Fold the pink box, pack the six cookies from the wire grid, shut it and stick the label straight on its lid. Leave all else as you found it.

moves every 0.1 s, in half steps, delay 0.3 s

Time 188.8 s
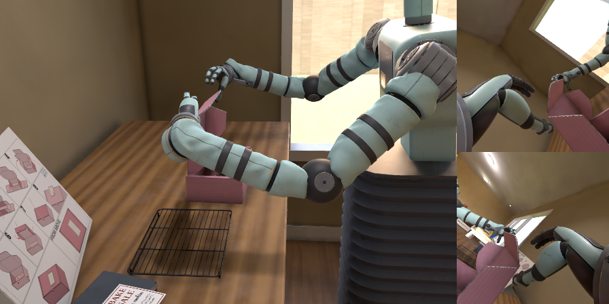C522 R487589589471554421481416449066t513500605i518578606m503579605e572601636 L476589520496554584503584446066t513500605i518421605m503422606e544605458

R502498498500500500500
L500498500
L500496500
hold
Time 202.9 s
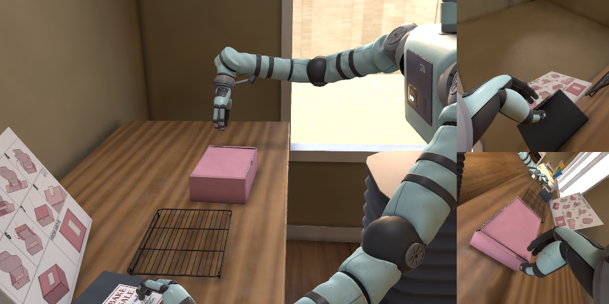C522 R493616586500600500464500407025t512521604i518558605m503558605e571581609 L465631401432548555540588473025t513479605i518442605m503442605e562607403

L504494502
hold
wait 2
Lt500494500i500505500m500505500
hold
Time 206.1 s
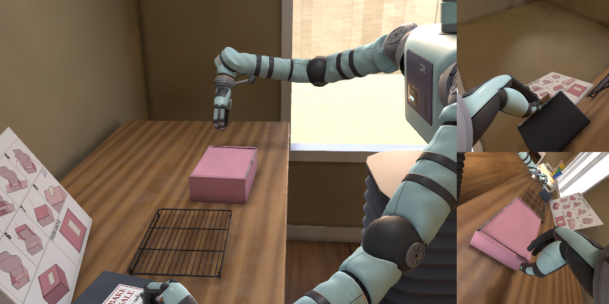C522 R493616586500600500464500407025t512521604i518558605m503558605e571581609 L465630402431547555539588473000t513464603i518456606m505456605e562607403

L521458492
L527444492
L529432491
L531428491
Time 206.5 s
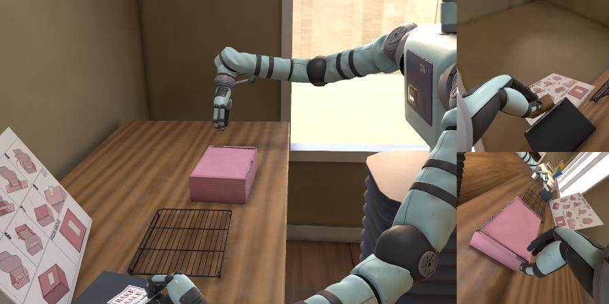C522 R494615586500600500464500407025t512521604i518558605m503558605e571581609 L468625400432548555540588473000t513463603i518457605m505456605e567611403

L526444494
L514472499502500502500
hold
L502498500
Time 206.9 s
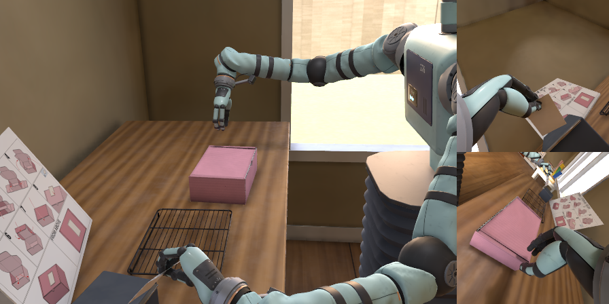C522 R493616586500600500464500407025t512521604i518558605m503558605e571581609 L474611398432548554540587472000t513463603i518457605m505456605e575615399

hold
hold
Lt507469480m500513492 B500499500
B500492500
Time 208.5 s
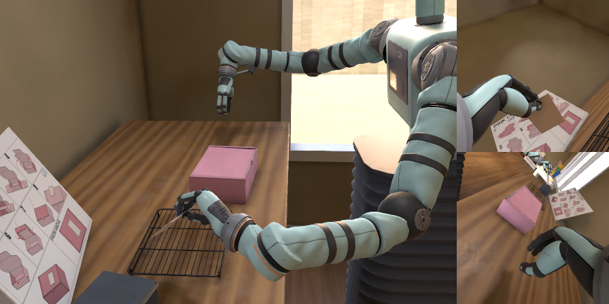C522 R495616625500600499464499407025t512521604i518558605m503558605e573581646 L477609437431548555539588473000t513463603i518457605m503456605e579615436

hold
hold
hold
hold
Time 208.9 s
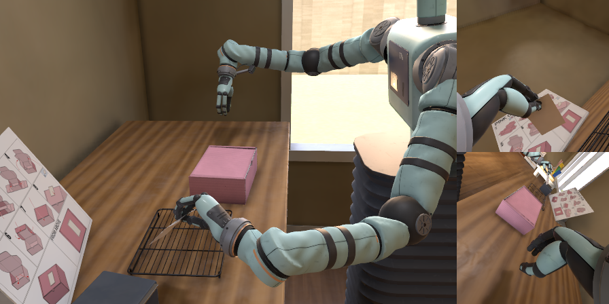C522 R495615623500600500464500407025t512521604i518558605m503558605e573581647 L477610435431547555539588474000t513463603i518457605m503456605e579615436

hold
hold
L502496502
L497494508
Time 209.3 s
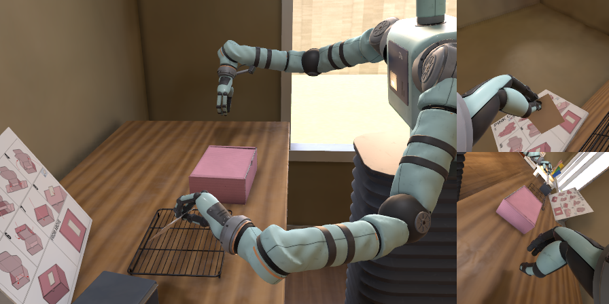C522 R495615624500600500464500407025t512521604i518558605m503558605e573581647 L477610436431547555539588473000t513463603i518457605m503456605e579615436

L488492521500498500500
L477488538502498500500e490498505
L467482557502496500500e488496505
L458478576504494498500e485498509
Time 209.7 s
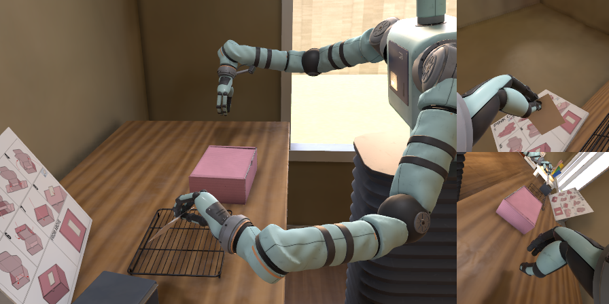C522 R495615624500600500464500407025t512521604i518558605m503558605e573581647 L476609437431547555539588473000t513463603i518457605m503456605e578615436

L454474594504494498500e481498514
L455474610504492500500e479496512
L460472622504492500500e479492510
L471472629504492500500e474486506
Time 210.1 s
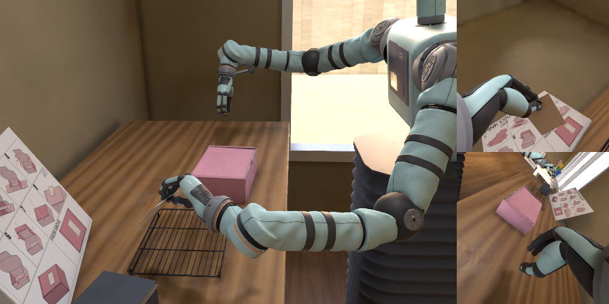C522 R495615624500600500464500407025t512521604i518558605m503558605e573581647 L467606451430547554542588477000t513463603i518457605m503456605e576615438

L481474632506490499500e472478496
L493476627506492499500t507470481i497526484e465466487
L504478618504492500500e458454483
L514480621504492500500e451452496
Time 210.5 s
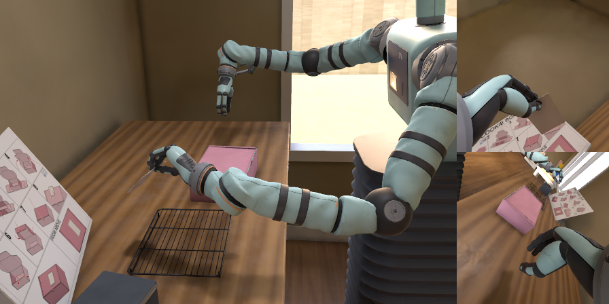C522 R495615624500600500464500407025t512521604i518558605m503558605e573581647 L459602474428547551543588481000t513463603i518457605m503456605e572613440

L530484638506492497500e454476530
L549490652508490497500e474522570
L574496662506490497500e497554601
L598502656506490497500e509552600
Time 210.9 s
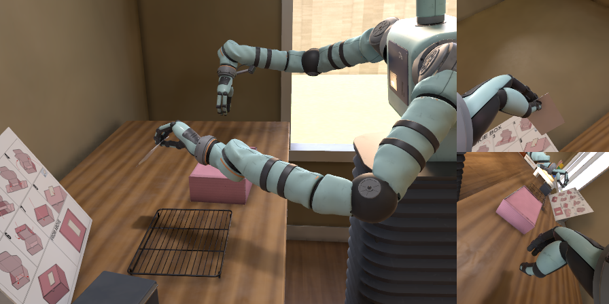C522 R495615624500600500464500407025t512521604i518558605m503558605e573581647 L460597506424545547545589489000t513463603i518457605m503456605e563604437

L610510631506492497500e508532576
L605516597506494499500e502516550
L592520568506496499500e499506532
L576520548506498499500e496502520
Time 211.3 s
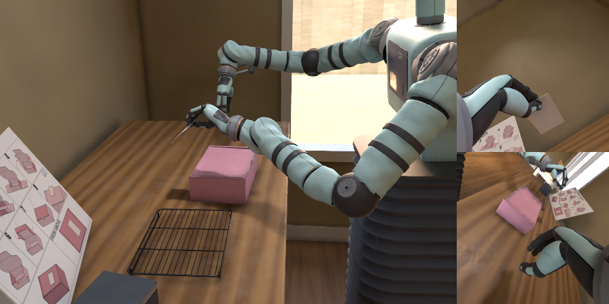C522 R495616624500600500464500407025t512521604i518558605m503558605e573581647 L477598540422544544548588496000t513463603i518457605m503456605e561612455

L559518531e495498514
L542512519502500498500e497498508
L525506508e496498504
L510500501
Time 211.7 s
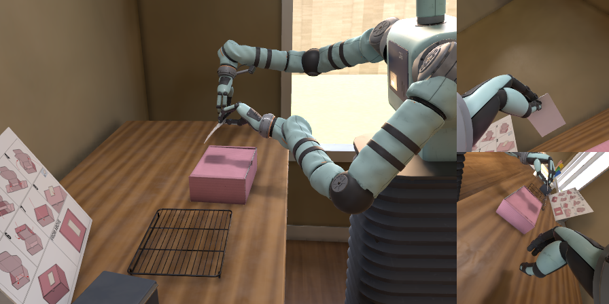C522 R495615624500600500464500407025t512521604i518558605m503558605e573581647 L495602554421543543548588501000t513463603i518457605m503456605e562614464

hold
hold
hold
hold
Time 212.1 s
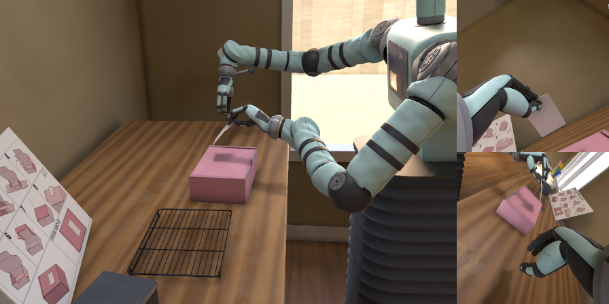C522 R495616624500600500464500407025t512521604i518558605m503558605e573581647 L501604557421543543549587502000t513463603i518457605m503456605e561615465

hold
Lt507471482i497527483m502513491
L502498496
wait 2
R501496492 L502502498500500502500
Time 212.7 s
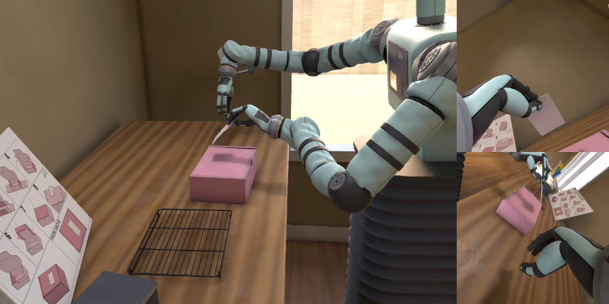C522 R495616624500600500464500407025t512521604i518558605m503558605e573581647 L500604556421543544549587502000t513463603i518457605m503456604e561614465

R501496460 L502526498499506506500t505476487i498522487m501510494
R500496428 L502550496497512512500t505482491i498518490m501508495
R499496412 L501556494499512512500t504486494i498516492m500507496
R498496408 L504550496499510508500t503488496i499514494
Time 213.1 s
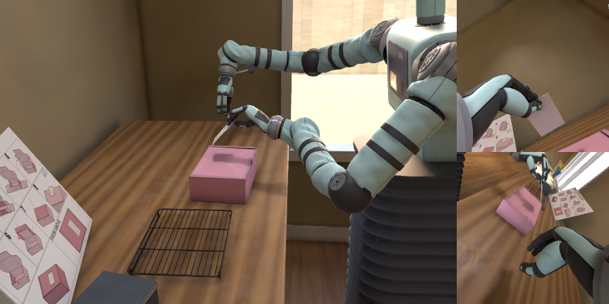C522 R495616624500600500464500407025t512521604i518558605m503558605e573581646 L500604556421543544549587502000t513463603i518457605m503457604e561615464

R499496412 L512540497t503489496i498513494m501505497
R499496412 L520534496t503490496i499512494
R499496412 L522534494t502490496i499511495m501503498
R499496418 L518532494t500490497i496509496
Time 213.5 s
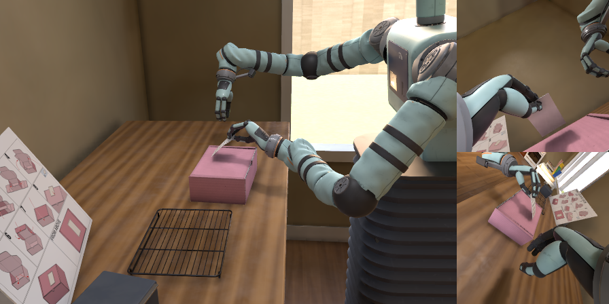C522 R494615606500600500464500407025t512521604i518558605m503558605e571584643 L500616556421537549541591497000t514465604i518457605m502457604e563615462

R500496448 L510520497i497508496
L504504498t501491497
hold
Lm500503498
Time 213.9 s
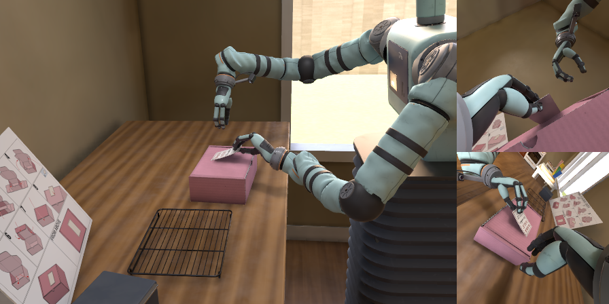C522 R494615588500600500464500407025t512521604i518558605m503558605e566585637 L504624555422537550541591496000t514466604i518458605m503457604e567618461

R504496500
hold
R498502482 L500496498498498500500m501503499
R492510455 L498496498496494502500
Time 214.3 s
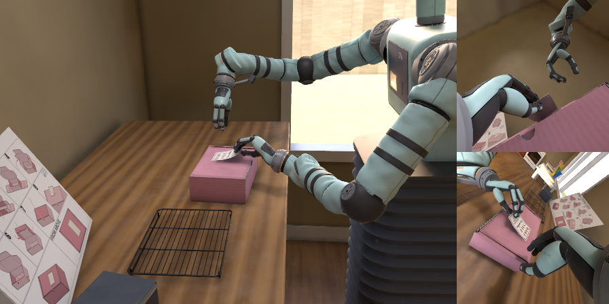C522 R493616586500600500464500407025t512521604i518558605m503558605e565586636 L505625555422537550541591496000t514466604i518457605m503457604e567618461

R488516435 L498498498496494502500
R486518429
R488518427 L502496500
R488516429 L502496500
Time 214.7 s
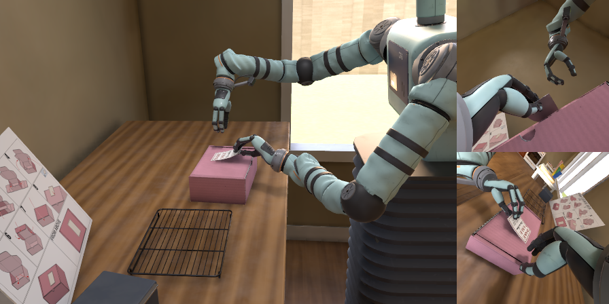C522 R493617581500600500464500407025t512521604i518558605m503558605e563586633 L504625555420538547541591496000t514466604i518457605m504456604e567619462

R491520439
R494524454
R497526470
R503528486
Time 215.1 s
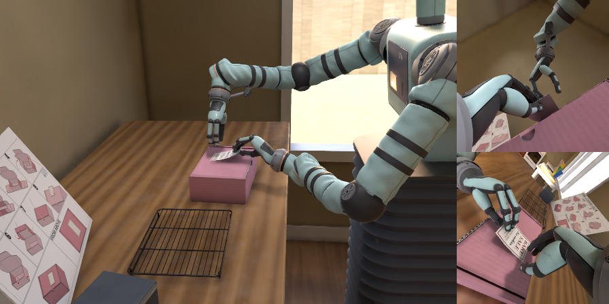C522 R489622566501600500464500407025t512521604i518558605m504558605e558588623 L504625555420538546540591496000t514466604i518457605m504456604e568619463

R504520496
R504506500
hold
hold
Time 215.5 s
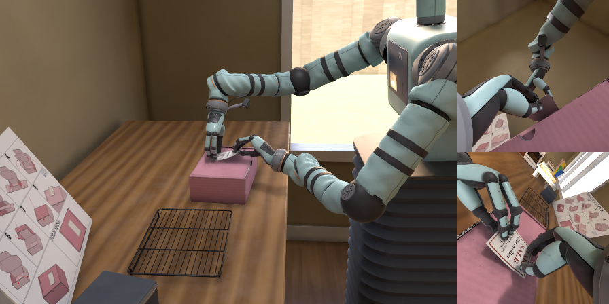C522 R488628559500600500464500407025t512521604i518558605m504558605e557591617 L504625555420538546540591496000t514466604i518457605m504456604e568619463

hold
Rt501501500m500501501
hold
L502496502
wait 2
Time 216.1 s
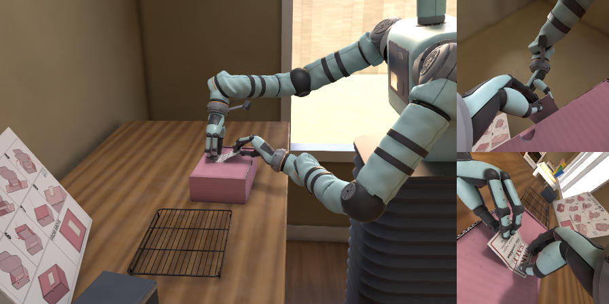C522 R488628559500600500464500407025t512520604i518558605m503558605e557591617 L504625555420538546540591496000t514466604i518458605m504456604e568619463

Rm500501502 L500494500t501493498i499506498m500502499
Rt502501501 L498492500t500498499i500502499m500501499
Rm500502502 L498490500t500501500i500499500m500499500
L498488500t500501500i500499500m500499500
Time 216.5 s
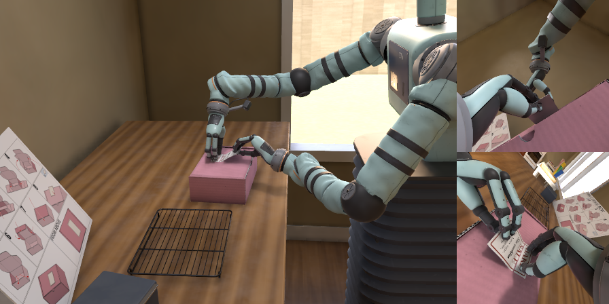C522 R488628559500600500464500407025t512520604i518558605m504557605e557591617 L504625555420538546540591496000t513466604i518457605m504456604e568619463

Rt501501500 L496488500t500502500i500498500m500498500
L498490500t500502500i500497500m500497500
Rm500503501 L500494500t500506500i500493500m500494500
L500496500t501508500i500492500m500493501
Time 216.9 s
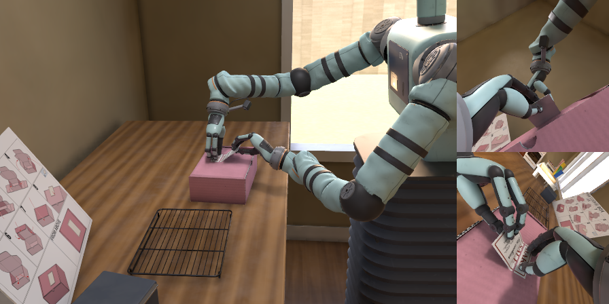C522 R488628558500600500464500407024t513521605i518558605m504557605e557591617 L503623555420538546540591496000t513467605i518456605m504456604e567618463

R502506502 Lt501508499
Lt501507500
Rt501501499 Lm500498500
Rm499503501 Li500499500
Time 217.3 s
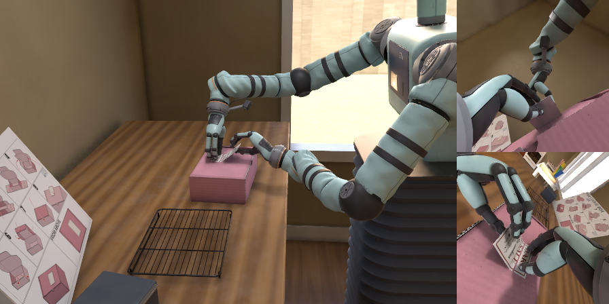C522 R488628559500600500464500407024t513521605i518558605m504557605e557591617 L503622556420538546540591495011t512473604i518449605m504449605e567618463

L500498500
Rm499504501 Lt501499500
Rt501500500
Lt501498500
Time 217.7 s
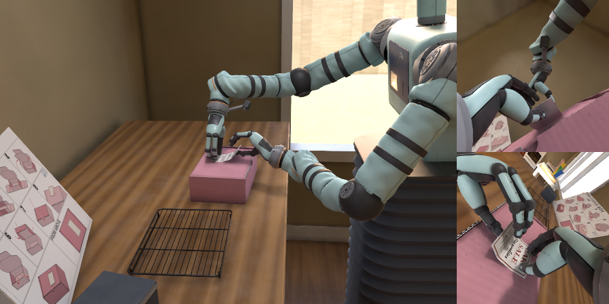C522 R488628558500600500464500407024t513521604i518558605m503557605e557591617 L503622556420538546540591495019t512478604i518447605m504447605e567618463

Rm500504502 Lt501498500
Ri500500501 Lt501498500
Rt501499501 Lt501498500
hold
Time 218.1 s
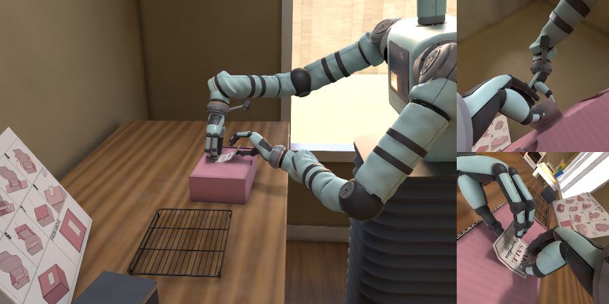C522 R488628559500600500464500407024t513521604i518558605m503558605e557591617 L503622556420538546540591495018t513477604i518447605m504446605e566618463

Rt499499500
Ri499501500m500504502
hold
L502498500
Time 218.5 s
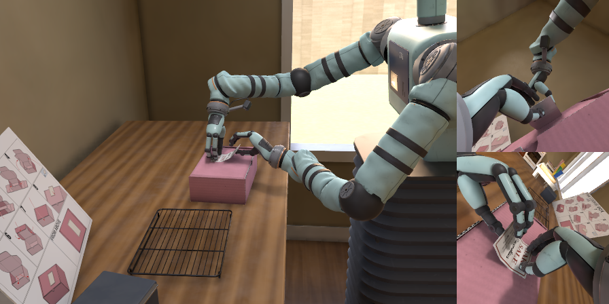C522 R488628559500600499464499407024t514521605i518557606m503558605e557591617 L503622556420538546540591495016t513475604i518447605m504446605e566618463

L506498499
L508498499t500500501
Ri500502500m500505502 L510498499e498498498
L512498497
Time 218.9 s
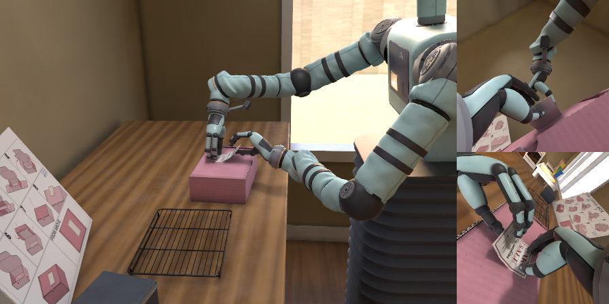C522 R488628558500600499464499407025t513520604i517557605m503558605e557591617 L503622555420538546540591496016t513475604i518447605m504446605e567618463

L512496497t501498500
Rt499500500 L512496497t502497499
Ri501501500 L512496499t502496499
L516496497
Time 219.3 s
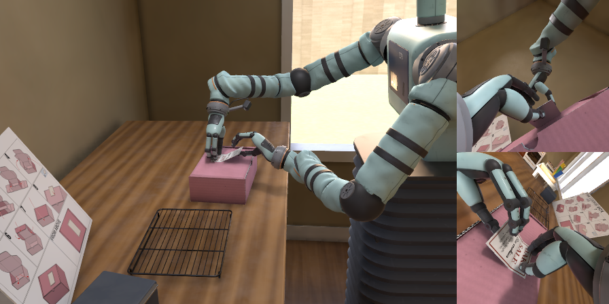C522 R488628559500600499464499407025t513520604i517558605m504558605e557591617 L504623555420538546540591495018t512477605i518447605m504446605e567618462

Rt499501501 L522494496t503495498
Rt499500500i500501500m499503501 L522496494t502497499
Rt500503500i500497500m500499500 L512498497
Rt499499500i500499500m500499500
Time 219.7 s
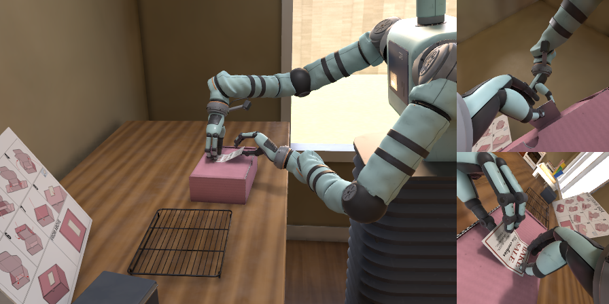C522 R488628559500600499464499407026t513520604i518559605m504559605e557591617 L506623555420538546540591496017t512476605i518447605m504446605e568619462

Lt499500500
Lt499501500
Rt499499500
hold
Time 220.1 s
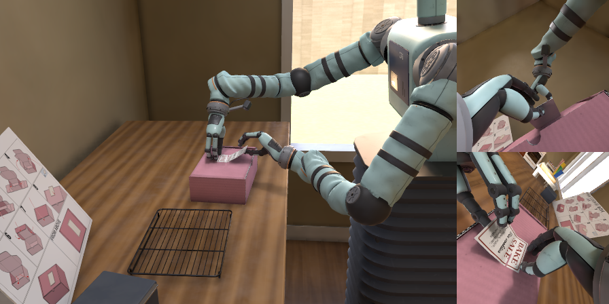C522 R488628558500600500464500407024t513521604i518558605m503559605e557591617 L509623554420538546540591496014t514474604i518447605m504446605e570620461

Rt499499500
L500498500t500496500i500503500m500504500
L498502500i500504500
L498504500t500496500m500504500
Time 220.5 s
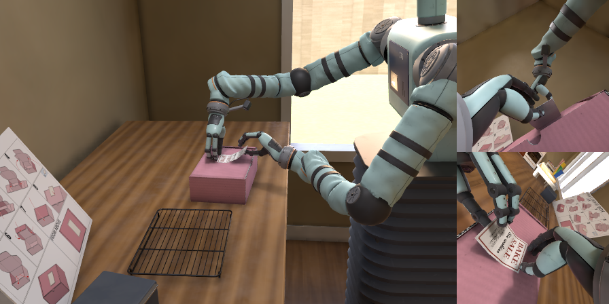C522 R488628558500600500464500407024t513521604i518558605m503558605e557591617 L509623554420538546540591496015t513475604i518447605m504446605e570620461

Rt499498501 L500502500t500496500i500504500m500504500
L502502500t500496500i500504500m500504500
Rm500499500 L502502500t500496500i500504500m500504500
L502502500t500496500i500505500m500505500
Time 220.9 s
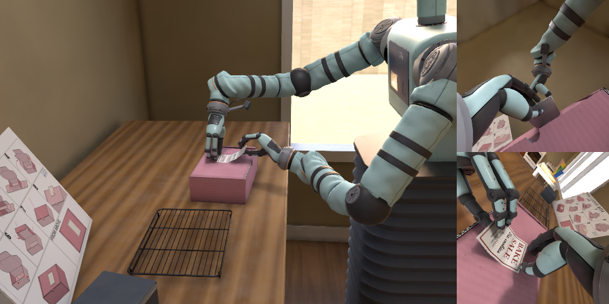C522 R488628558500600500464500407025t513521604i518558605m503558605e557591617 L508623554420538546540591496008t513471604i518450605m504450605e569620461

L504502500t500496500i500505500m500504500
L502502500t500499500i500502500m499500500
Lt500496498i500502498m500500499
Rt499497500 Lt501491496i499504497m500501498
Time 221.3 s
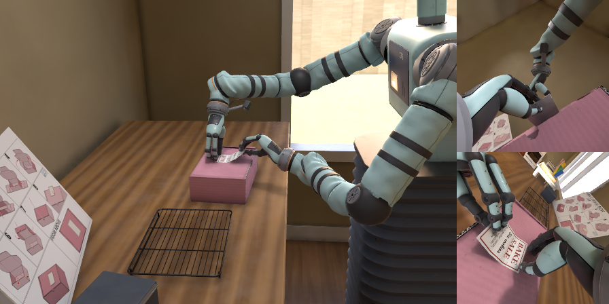C522 R488628558500600500464500407024t513521605i518558605m503558605e557591617 L509624554420538546540591496000t513467605i518455606m504455605e570620461

Lt501490496i499505497m500502499
Lm500503499
L502494500t501490496i500507497m500504498
L498488500
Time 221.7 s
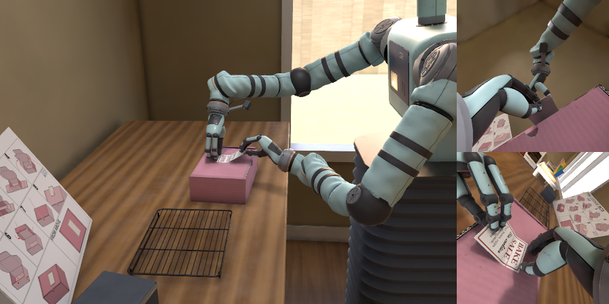C522 R488628558500600500464500407024t513521604i518558605m503558605e557591617 L509625554420538546540591496000t513465604i518456605m504455605e570620461

Rm500501500 L496482500
Rm500501501 L496480500
L498480500
Rt499497501 L498480500
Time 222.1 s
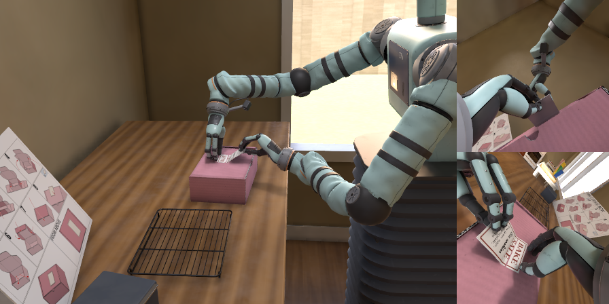C522 R488628558500600500464500407024t513521604i518558605m503557605e557591617 L508624554420538546540591495000t513465604i518456604m503456604e570620461

L498480500
Rt499496501m500501500 L498478500
Rt500499500 L498478500
L500478500
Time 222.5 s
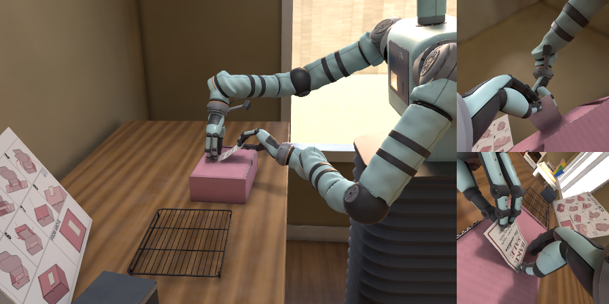C522 R488628558500600500464500407024t512521604i518558605m503558606e557591617 L507620555420538546540591495000t513465604i518456604m503456604e569619461

L500480500
Rt501500500
hold
hold
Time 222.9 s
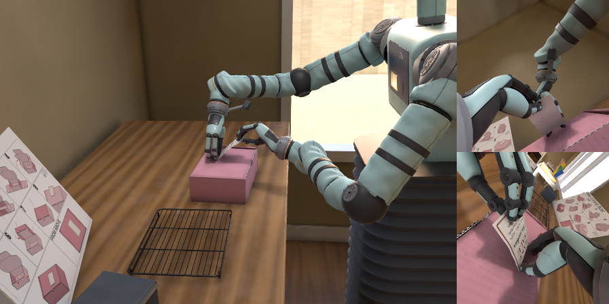C522 R488628558500600500464500407025t512520605i518558605m503558605e557591617 L507615555420538546540591495000t513464604i518456604m503456604e568618461

R491484509
R481464518
R489456537t500501500 L502496500t500491497i499506498
R501462558 L500496500t500492497
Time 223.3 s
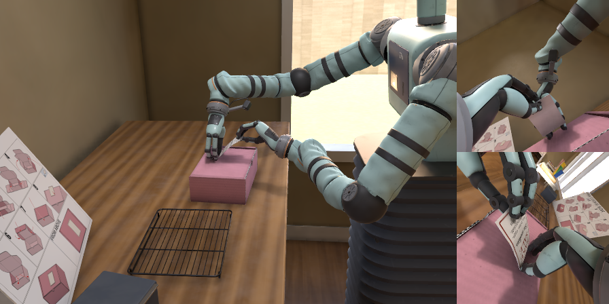C522 R488628559500600500464500407026t512520604i518558605m504558605e557591617 L507615555420538546540591496000t513464604i518456604m503456604e567618461

R508466572m500499500 L482496502500500498500
R510474569 L464500503502500496500
R506486542 L464506503502500496500
R503494514 L476514500502500496500
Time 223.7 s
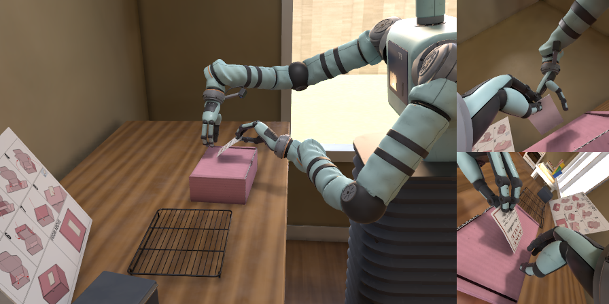C522 R485621567500600500464500407025t513520604i518558605m503559605e556587621 L506615555420538546540591496000t513465604i518456605m503456604e567618461

L498522496e496496502
L516528495
L522532496
L518532496
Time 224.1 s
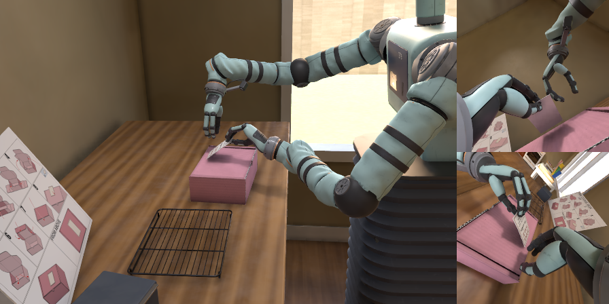C522 R486618576500600500464500407024t513521604i518558605m503558605e559586627 L499618556421540547543590497000t513465604i518456605m503456604e564616462

L510520497
hold
hold
R502496498
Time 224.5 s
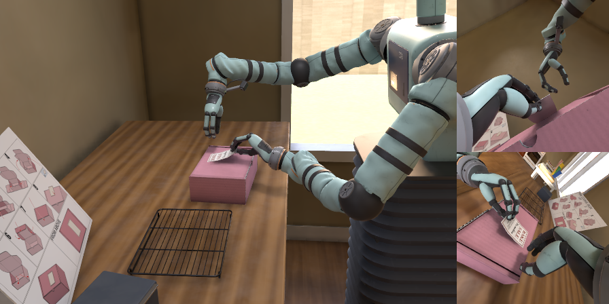C522 R487618576500600500464500407024t513521604i518558605m503558605e559585627 L502625555421540547543590497000t513465604i518456605m503456604e566618462

hold
hold
hold
L504496498
